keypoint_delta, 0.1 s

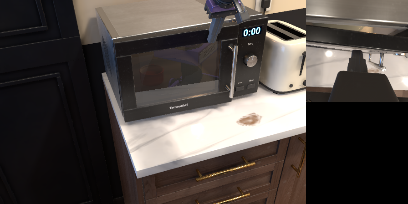R 152 321 820, -11 89 44, 96 -1 27, 0. Camera 545, -3 54 84, 100 6 0

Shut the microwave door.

R500502508494496505502496508
